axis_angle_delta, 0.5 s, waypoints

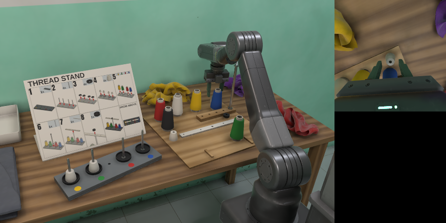R 724 -179 58, 0 0 -100, -26 -97 0, 48. Base. Camera -488 649 777, 78 -37 -50, -41 -91 3

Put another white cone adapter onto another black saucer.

position: 0.1 0.0 -2.9
base: 0.0 0.0 0.0
